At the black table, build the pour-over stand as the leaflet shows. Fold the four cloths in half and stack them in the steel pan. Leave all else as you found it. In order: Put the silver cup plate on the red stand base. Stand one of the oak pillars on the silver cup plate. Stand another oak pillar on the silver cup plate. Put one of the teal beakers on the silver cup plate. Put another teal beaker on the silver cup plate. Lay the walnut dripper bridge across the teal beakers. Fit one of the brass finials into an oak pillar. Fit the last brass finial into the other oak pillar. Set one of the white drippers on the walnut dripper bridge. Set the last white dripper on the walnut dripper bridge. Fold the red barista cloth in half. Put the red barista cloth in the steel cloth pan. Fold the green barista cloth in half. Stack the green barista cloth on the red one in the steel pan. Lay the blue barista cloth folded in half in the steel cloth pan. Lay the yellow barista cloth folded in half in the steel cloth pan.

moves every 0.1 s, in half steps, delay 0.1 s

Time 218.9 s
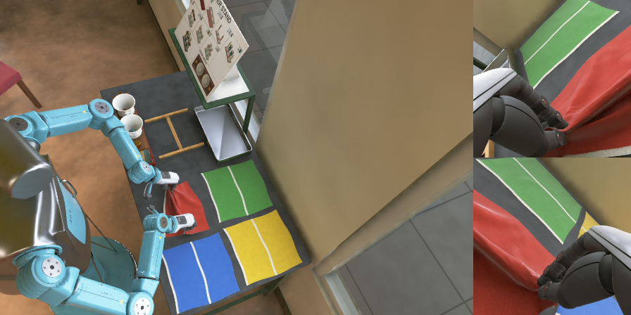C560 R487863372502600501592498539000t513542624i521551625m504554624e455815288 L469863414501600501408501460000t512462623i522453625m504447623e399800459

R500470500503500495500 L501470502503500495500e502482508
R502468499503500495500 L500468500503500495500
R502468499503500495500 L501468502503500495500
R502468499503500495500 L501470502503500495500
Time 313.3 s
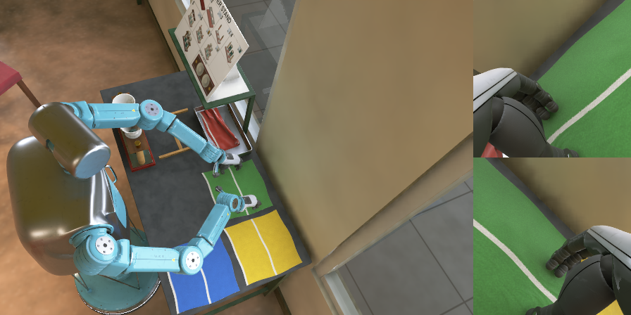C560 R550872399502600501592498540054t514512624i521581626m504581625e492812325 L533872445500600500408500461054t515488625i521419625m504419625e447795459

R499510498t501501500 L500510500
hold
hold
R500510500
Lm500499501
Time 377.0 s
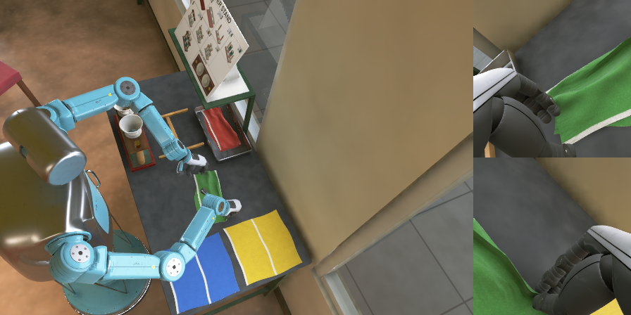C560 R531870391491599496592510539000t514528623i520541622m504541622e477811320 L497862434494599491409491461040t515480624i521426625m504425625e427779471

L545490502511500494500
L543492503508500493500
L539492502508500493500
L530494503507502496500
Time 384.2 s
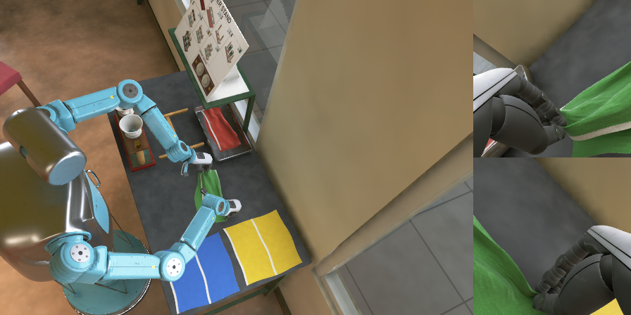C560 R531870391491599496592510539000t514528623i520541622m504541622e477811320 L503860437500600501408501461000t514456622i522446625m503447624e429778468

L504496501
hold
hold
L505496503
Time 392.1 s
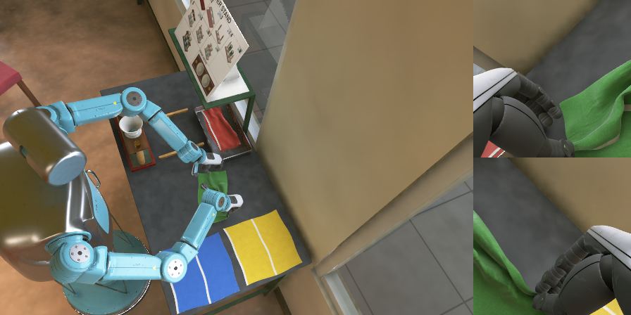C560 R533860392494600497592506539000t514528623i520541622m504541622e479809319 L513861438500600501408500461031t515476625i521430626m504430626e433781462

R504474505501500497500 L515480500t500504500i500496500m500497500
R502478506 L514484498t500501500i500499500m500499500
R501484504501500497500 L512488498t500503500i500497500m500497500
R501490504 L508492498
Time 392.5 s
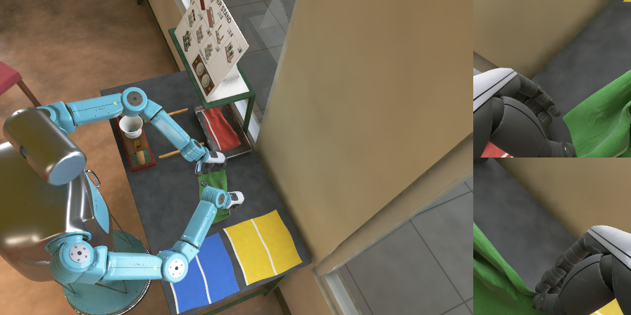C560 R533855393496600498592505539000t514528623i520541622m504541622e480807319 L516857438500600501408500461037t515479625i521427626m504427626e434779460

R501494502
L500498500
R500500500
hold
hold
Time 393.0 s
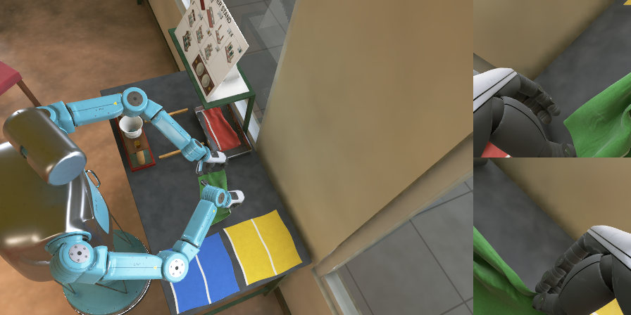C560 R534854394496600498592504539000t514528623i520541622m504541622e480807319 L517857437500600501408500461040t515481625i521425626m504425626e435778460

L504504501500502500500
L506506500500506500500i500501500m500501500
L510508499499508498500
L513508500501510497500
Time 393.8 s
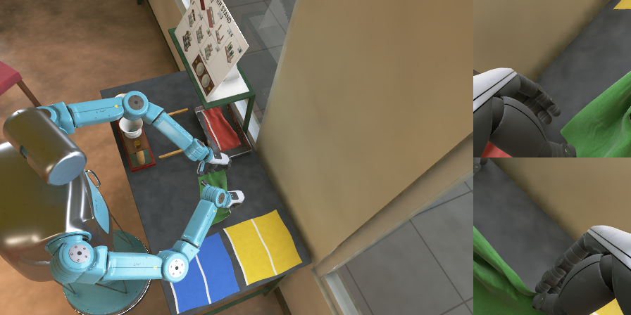C560 R534854394496600498592504539000t514528623i520541622m504541622e480807319 L521860437503600501404503471039t515480625i521426626m504426626e436782457

L517512501501512497500
L519512500501512497500
L518518498499510498500
L516526499499506498500
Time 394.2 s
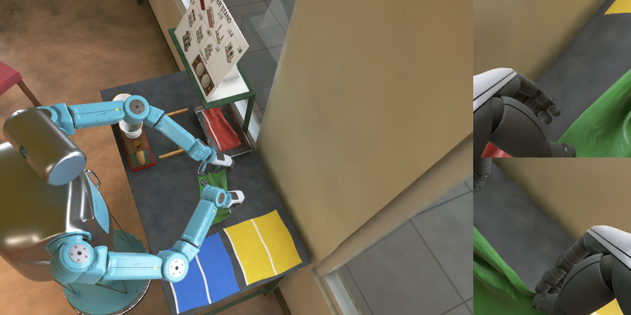C560 R533854394496600498592504539000t514528623i520541622m505541622e480807319 L524862437504600502402504479039t515480625i521426626m504426626e436784455

L515530500
L512530498
L508526499
L503524501
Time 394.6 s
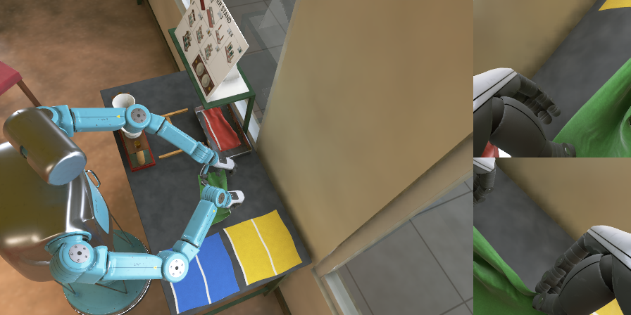C560 R534854394496600498592504539000t514528623i520541622m505541622e480807319 L527868437505600501402505480039t515480625i521426626m504426626e437789449

L500520500
L500514500
L502506499500502500500
hold
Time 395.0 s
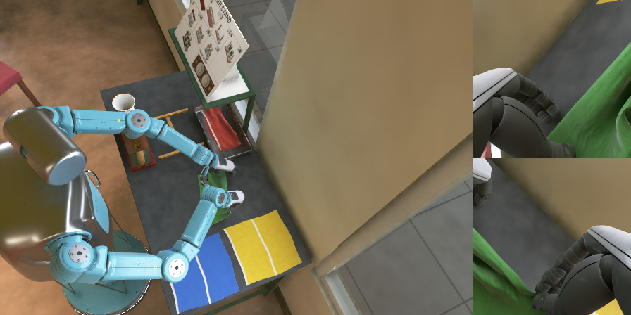C560 R533854394496600498592504539000t514528623i520541622m504541622e480807319 L528871437505600501402505481039t515480625i521426626m504426626e437793445

L500502500
hold
Lt501500500
Lt501494500i500506500m500506500
L497502499499500504500
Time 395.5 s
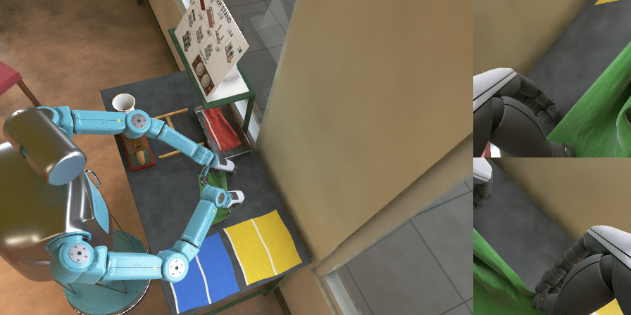C560 R533854394496600498592504539000t514528623i520541622m504541622e480807319 L527872437505600501402505481037t515479625i521428626m504427626e437793445

L497502499500500506500t500494500i500506500m500506500
L497504499500500506500t500494500i500506500m500506500
L498502501499500504500t500494500i500506500m500506500
L496502501499500503500t500494500i500506500m500506500
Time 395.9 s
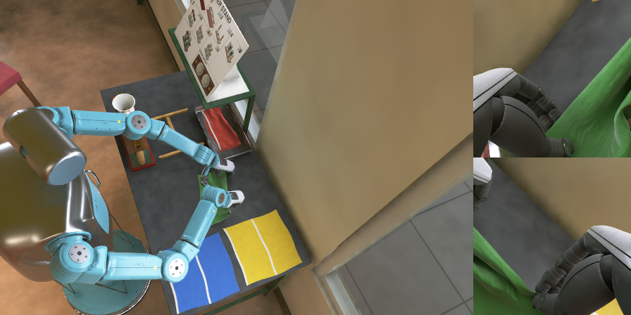C560 R533854394496600498592504539000t514528623i520541622m504541622e480807319 L527872437501600501402501481024t515474625i521435626m504435626e438793444

L496502501t500493500i500506500m500506500
L496502499t500493499i500506499m500506499
L496502499t500492499i500506499m500506499
Lt500492499i500506500m500506500
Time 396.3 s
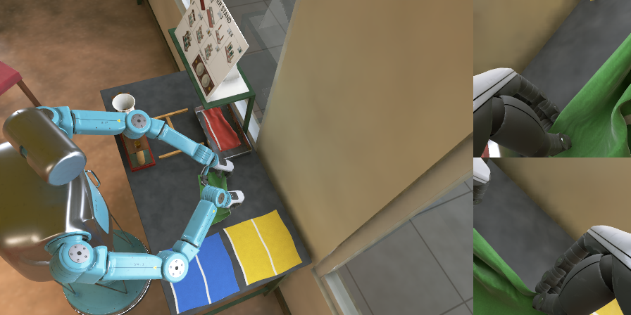C560 R533854394496600498592504539000t514528623i520541622m505541622e480807319 L526872436500600500402500481010t515467625i521442625m504442625e438793445

L496502501m500505500
L496500499t500494500i500505500m500505500
L496502499t500494499i500506499m500506499
L496502499t500493500i500506499m500506500e501492504
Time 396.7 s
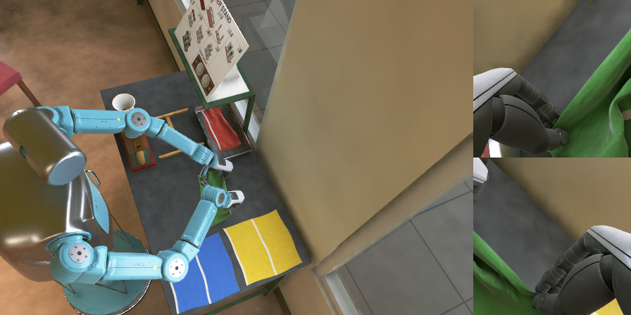C560 R533854394496600498592504539000t514528623i520541622m505541622e480807319 L525872436500600501402500481001t515463625i522447626m504447626e437792447

L496502499t500495499i499503499m500502499
Lt501484494i498510496m500506496
Lt503472489i498518492m501511494
Lt504465484i498521490m501513493
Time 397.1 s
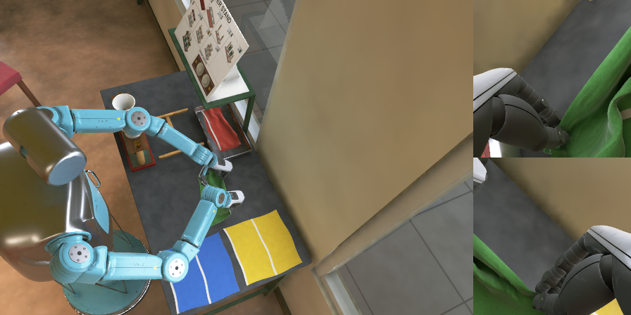C560 R533854394496600498592504539000t514528623i520541622m504541622e480807319 L525872436500600501402500481000t515463626i521449626m504448626e437791447

Li499521490
hold
Lm503509496
Lm503508496
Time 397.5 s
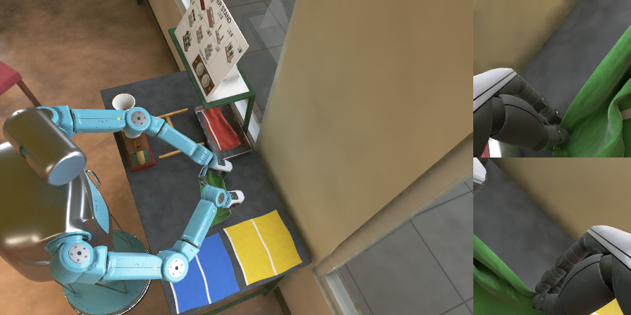C560 R533854394496600498592504539000t514528623i520541622m504541622e480807319 L524872436500600501402500481000t516461625i522448626m503452624e437791447

hold
hold
hold
R501498497 L498492501
L496480501500498500500
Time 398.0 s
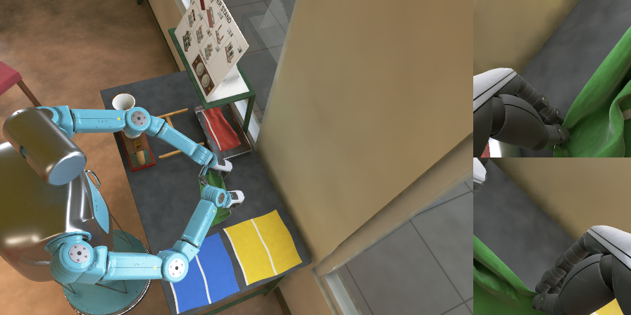C560 R533854394496600498592504539000t514528623i520541622m505541622e480807319 L524872436500600501402500481000t516461625i522448626m505451625e437791447

R501494497 L496468501500496500500
R501492496 L494462500500496500500
R502490493501500497500 L492456501500496500500
R500490494 L489454499499496498500
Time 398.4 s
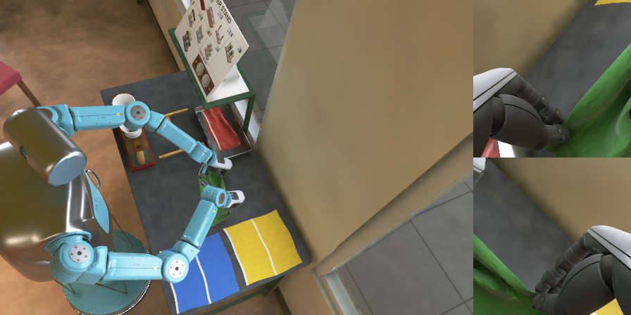C560 R534853393496600498592504539000t514528623i520541622m504541622e480807318 L523866437500600501402500479000t516461625i522448626m505451625e437786452

R496484495501500497500 L485454499501494497500
R492478496503500495500 L480454498501494497500e493460530
R492476496502500493500 L478454497501492497500e490460528
R491474497503500495500 L475456495501492496500e490464526
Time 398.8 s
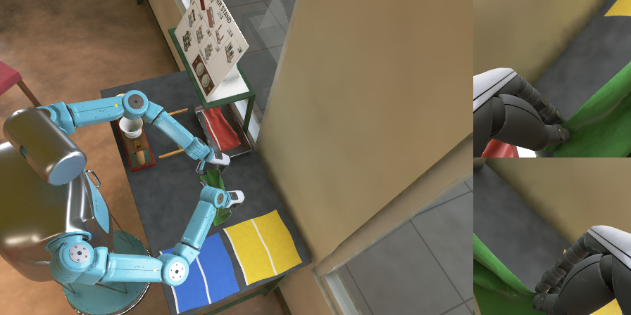C560 R533849392499600500592501539000t514528623i520541622m505541622e481806316 L520857436502600501403502475000t517461625i522448626m505451625e435779459

R491474497503500495500 L475458495501492496500
R491472497504500492500 L475458495501494496500
R486476496504500492500 L475462493501494496500
R481476493504500492500 L470464493503492495500
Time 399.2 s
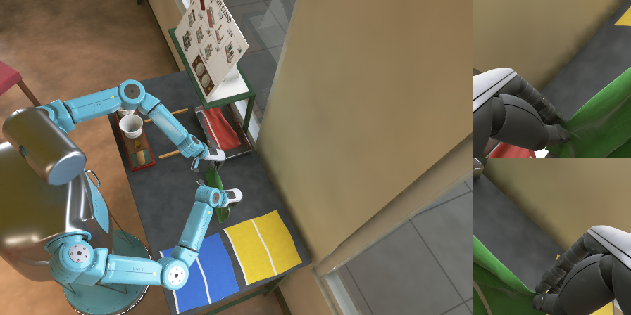C560 R531844391504600502592496539000t514528623i520541622m505541622e481806313 L515848435505600502405506470000t517461625i522448626m505451625e433772464

R474480492503500491500 L463472489504494492500
R467484490503500491500e497506472 L458478486505496490500
R463488489505500490500e495508470 L456482487505496490500e487488519
R463488489505500488500 L455484485503494491500e487488517
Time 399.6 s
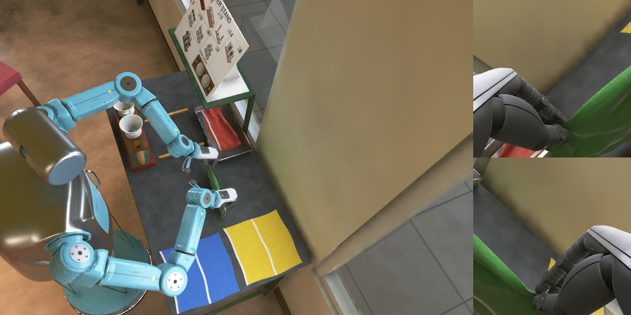C560 R527839390511599505591489539000t514528623i520541622m505541622e480807308 L508841433511599505407512466000t517461625i522448626m505451625e429769469

R462488487505500488500 L455484485503494489500e488492514
R462490487503500491500 L455486485505496488500
R467490490503500491500 L460486488505496490500
R472492492504500492500 L467488488504498492500
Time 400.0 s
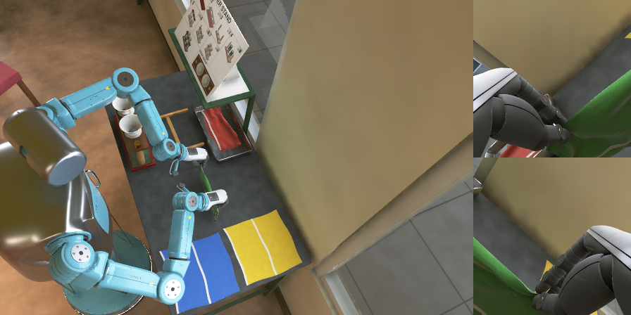C560 R519837387519598508590480538000t514528623i520541622m505541622e478810302 L499838431520598508409521464000t517461625i522448626m505451625e427767472

R479494494503500495500 L474492492503498495500
R484496495501500496500 L482496495501498497500
L491498499
hold
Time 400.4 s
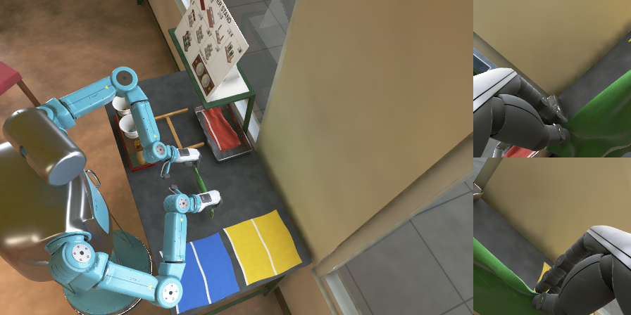C560 R514835386523597510589475538000t514528623i520541622m505541622e477811300 L494836429524597510411526462000t517461625i522448626m505451625e426767473

L500500500
hold
hold
hold
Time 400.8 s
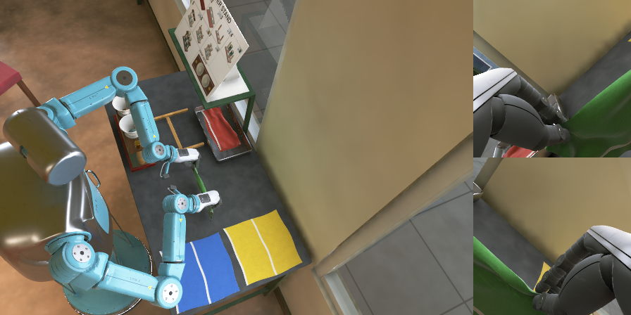C560 R514835386524597510589474538000t514528623i520541622m505541622e476811300 L493835429524597510411526462000t517461625i522448626m505451625e426767473

hold
hold
hold
hold
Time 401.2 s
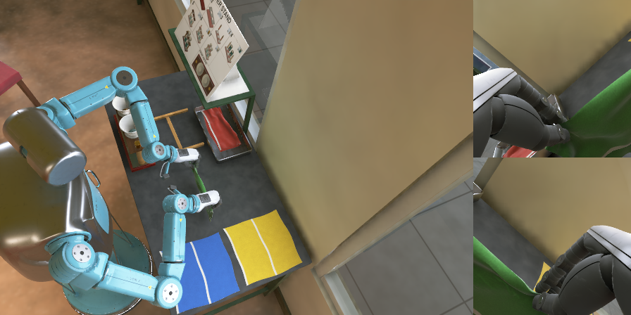C560 R514835386524597510589474538000t514528623i520541622m505541622e476811300 L493835429524597510411526462000t517461625i522448626m505451625e426767473

hold
hold
hold
hold
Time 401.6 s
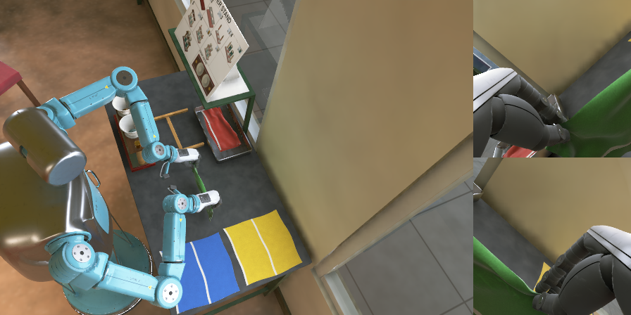C560 R514835386524597510589474538000t514528623i520541622m505541622e477811300 L493835429524597510411526462000t517461625i522448626m505451625e426767473

R496504499503500495500 L495504497503500495500
R491506497505500490500 L491508497505500490500
R488508495505500490500 L488510495505500490500
R489508497505500490500 L490506495503500491500e504506494
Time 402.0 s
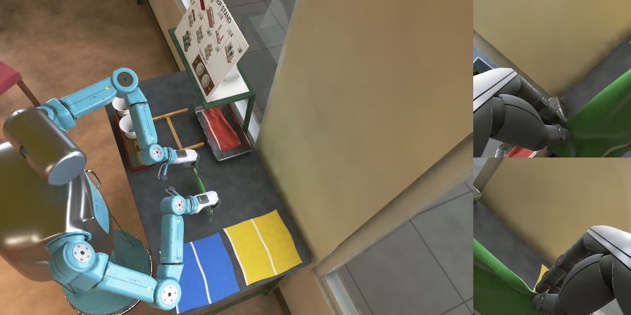C560 R513836385529595512588469537000t514528623i520541622m505541622e475813298 L492837428528595513412531463000t517461625i522448626m505451625e426769473

R493506498 L494504496502500493500
L497502499
R500500500
hold
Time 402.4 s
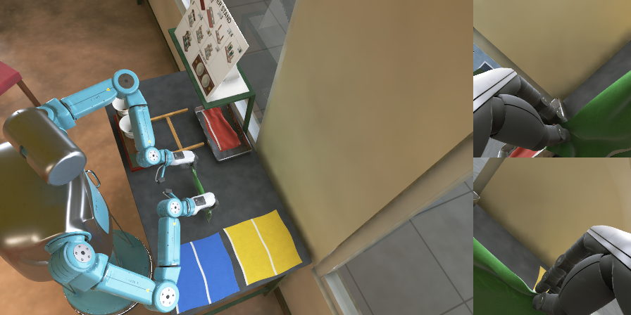C560 R512837385531594513587466537000t514528623i520541622m505541622e474814297 L491837428531594514414534463000t517461625i522448626m505451625e427770473

hold
B500501500
B502507500
B504518500
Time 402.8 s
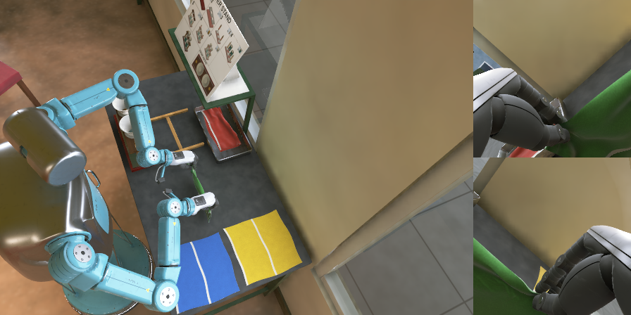C560 R512837386531594513587466537000t514528623i520541622m505541622e474814297 L491837428531594514413534463000t517461625i522448626m505451625e426770473

B507529500
B510539501
B512548501
B513555500
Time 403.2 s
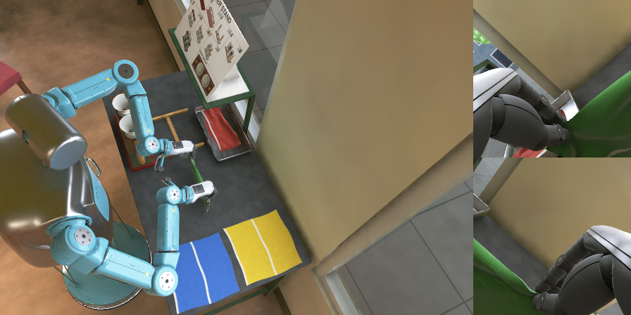C560 R510837400531594514587466537000t514528623i520541622m505541622e472814309 L489837442531594514414534463000t517461625i522448626m505451625e425770484

B514560500
B515562500
B516563501
B515563501
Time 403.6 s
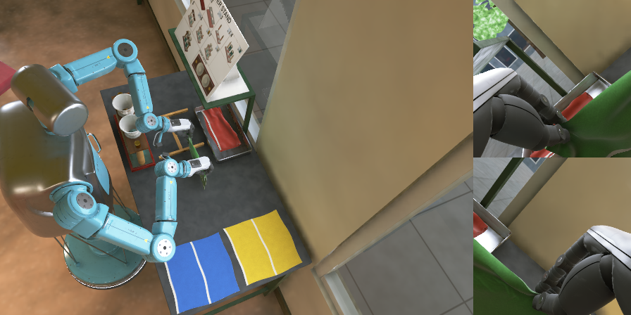C560 R505837431531594513587466537000t514528623i520541622m505541622e467814342 L484837473531594514414534463000t517461625i522448626m505451625e419770517

B514560500
B513555500
B512548500
B510540500
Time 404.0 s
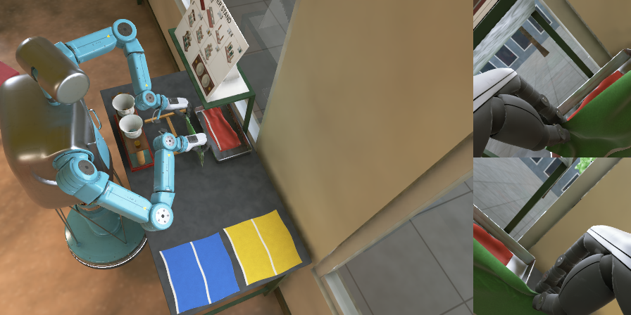C560 R501837453531594513587466537000t514528623i520541622m505541622e464814362 L480837496531594514414534463000t517461625i522448626m505451625e416770537

B508530500
B505519501
B502509501
hold
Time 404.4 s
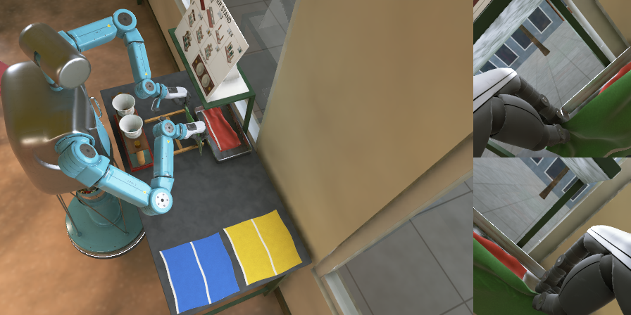C560 R499837466531594513586466537000t514528623i520541622m505541622e462814377 L478837508531594514414534463000t517461625i522448626m505451625e414770552

hold
hold
hold
hold
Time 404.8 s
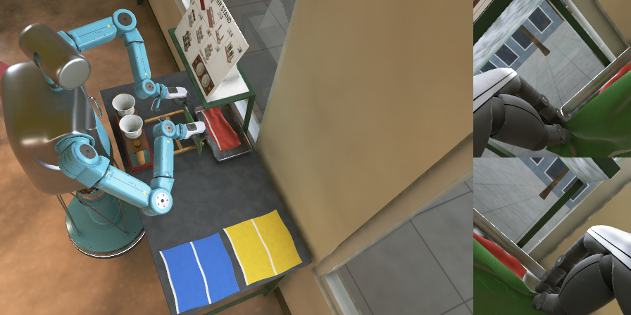C560 R499837465531594513586466537000t514528623i520541622m505541622e462814377 L478837508531594514414534463000t517461625i522448626m505451625e413770552

hold
hold
hold
hold
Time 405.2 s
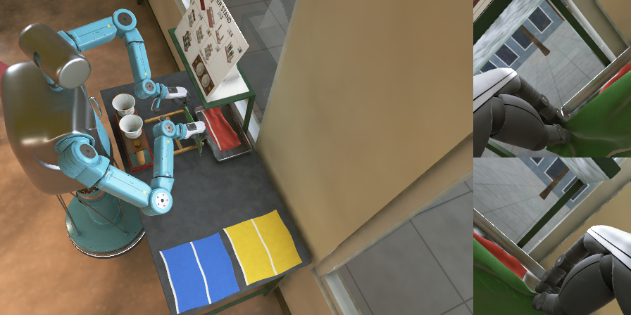C560 R499837465531594513586466537000t514528623i520541622m505541622e462814377 L478837508531594514414534463000t517461625i522448626m505451625e413770552

hold
hold
hold
R505504503501500497500 L507504502501500497500
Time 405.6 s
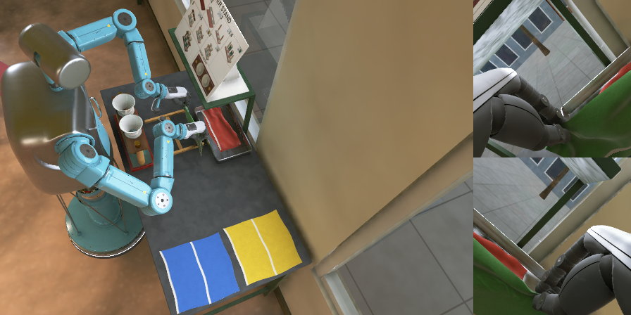C560 R499837465531594513586466537000t514528623i520541622m505541622e462814377 L478837508531594514414534463000t517461625i522448626m505451625e413770552

R511506503503500495500 L511508503503500495500
R518510505504500492500 L518512503502500493500
R525512505503500491500 L523514505503500491500
R527516506505500488500 L527516506505500488500
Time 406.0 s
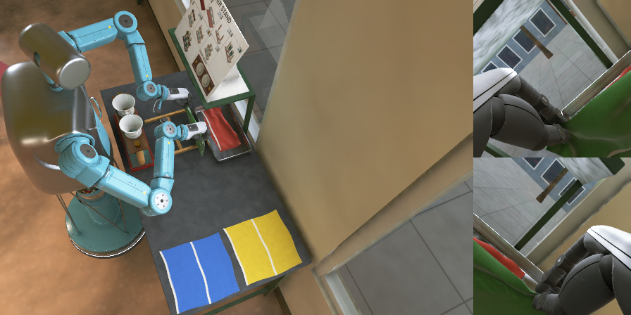C560 R502838466535592515585462536000t514528623i520541622m505541622e461814377 L481839508535593515415538463000t517461625i522448626m505451625e414771551

R527516506505500488500 L528518508505500488500
R528518508505500490500 L530516507503502491500
R528516510504500492500 L530516509504502492500e507510489
R528516510 L529516512503500495500e507510489
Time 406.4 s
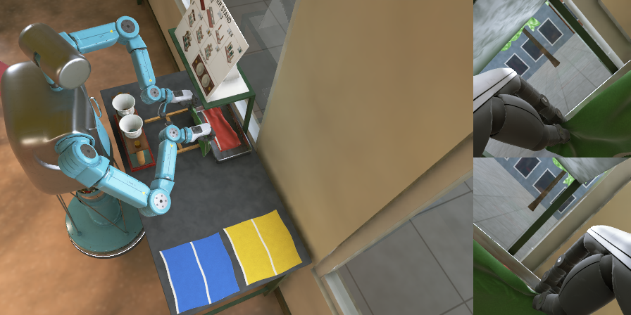C560 R509842468542589518582455535000t514528623i520541622m505541622e460816377 L488842510541589518418545465000t517461625i522448626m505451625e415776549

R530516509501500497500 L529516512e507510489
R531518511 L529518512499500498500e506510492
R530516514 L529518512
R528516514 L527516512
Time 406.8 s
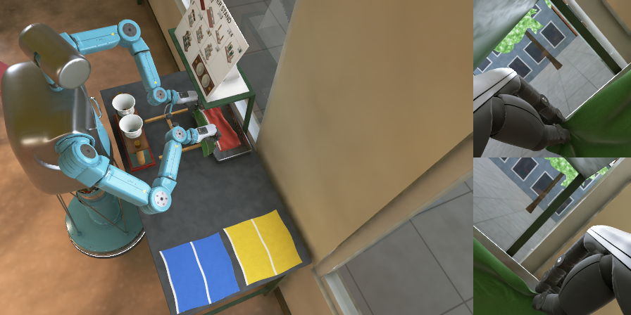C560 R515845470543588518581453535000t514528623i520541622m505541622e460816379 L494846512543588518419547465000t517461625i522448626m505451625e417777547

R529516512 L529514512
R529518512 L529516512
R529516512e506492519 L529518512
R529516512 L528518514499500503500
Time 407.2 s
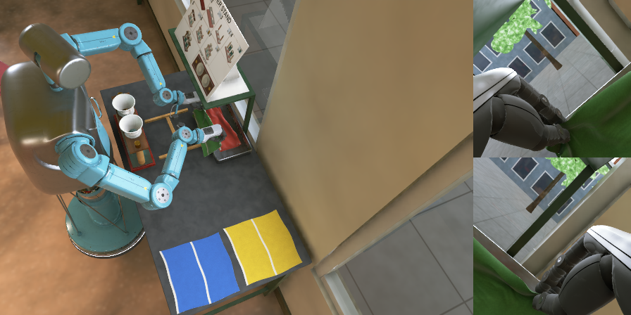C560 R522849473543588518581453535000t514528623i520541622m505541622e461816384 L501850515543588518419547465000t517461625i522448626m505451625e418781544

R529516512499500503500 L530518514
R527520512 L529518512
R530516514 L529516512e510508484
R530516514 L529516512
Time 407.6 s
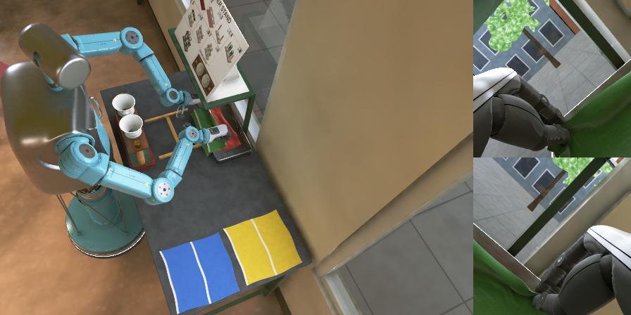C560 R527853475542589518582454535000t514528623i520541622m505541622e462815388 L506853517542589518418546465000t517461625i522448626m505451625e419783542

R529516512 L529516512e505518484
R529516512 L530516514499500503500e498528488
R529516512501500502500 L528516514
R530516514499500503500 L530516514
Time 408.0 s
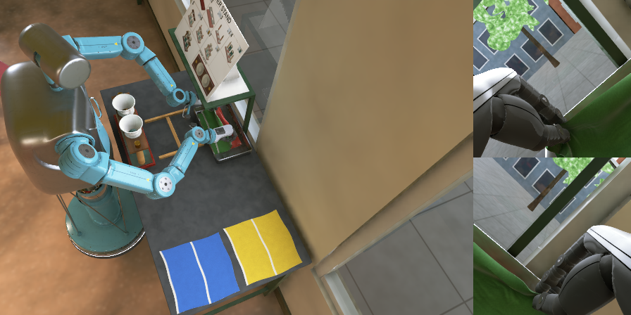C560 R533856478542589518582454535000t514528623i520541622m505541622e463815393 L512857520541589517418545465000t517461625i522448626m505451625e420786539

R530514514 L531514513
R529514512 L529516512
R529516512500500500500 L527516512498500501500
R527520512499500503500 L526518510499500503500
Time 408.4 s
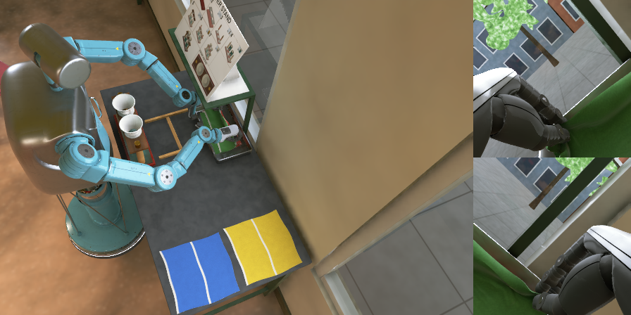C560 R539859480541590517582456535000t514528623i520541622m505541622e463813400 L518860523541590517418544465000t517461625i522448626m505451625e421790534

R526522510 L525520511
R522522510 L522520510
R518518509 L517520507501500502500
R513512506501500502500 L514514506
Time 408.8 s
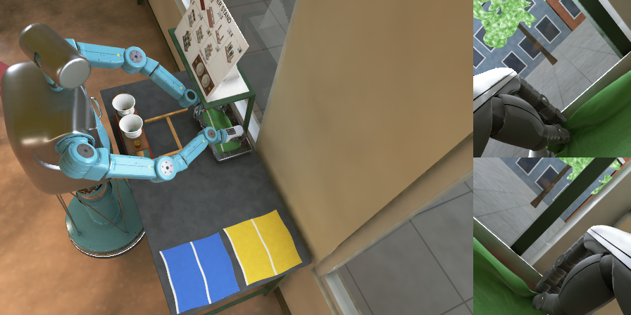C560 R544864483540590517583457535000t514528623i520541622m505541622e463811409 L523864525540590517417543465000t517461625i522448626m505451625e423795527

R508510504 L509510503498500501500
R504506501
hold
hold
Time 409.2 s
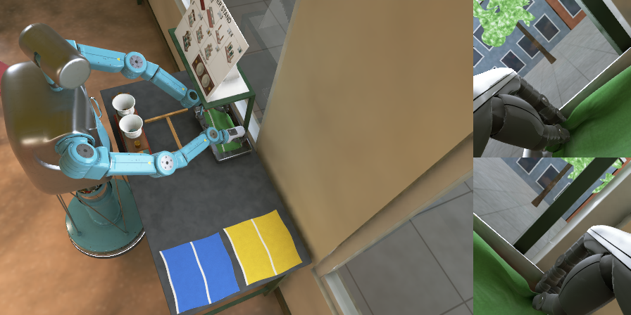C560 R546866483539591517583458535000t514528623i520541622m505541622e462810413 L525866525539591516417542464000t517461625i522448626m505451625e424797522

hold
hold
R502500499
R501500497
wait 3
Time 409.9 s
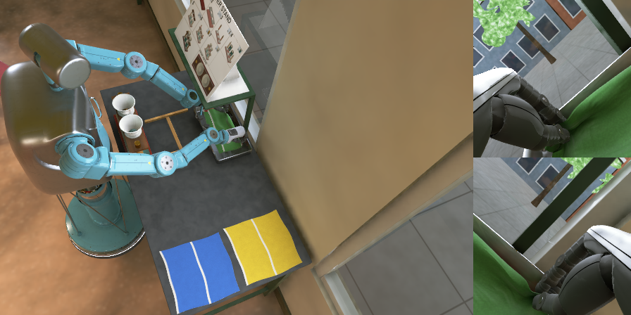C560 R546866483539591517583458535000t514528623i520541622m505541622e462810413 L525866525539591516417542464000t517461625i522448626m505451625e423797522

hold
R496496499 L496496499
R490490495 L491492497502500499500
R483486493499500498500 L483486493
R480482490 L480482490501500497500e496476535
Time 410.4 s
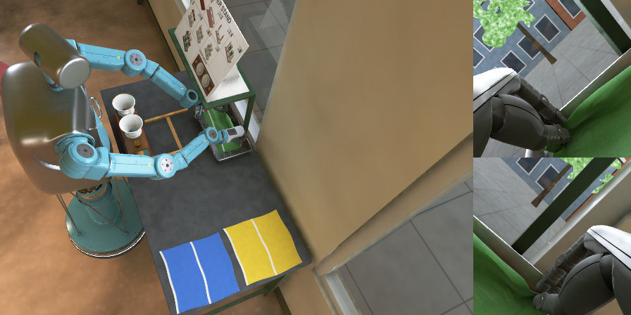C560 R545864482539590517583457535000t514528623i520541622m505541622e463810411 L524865525539590517417543465000t517461625i522448626m505451625e423796524

R476480491501500497500e505506458 L478478490
R475478489 L475478489
R474480490 L474480490500500500500
R474480490 L474478490
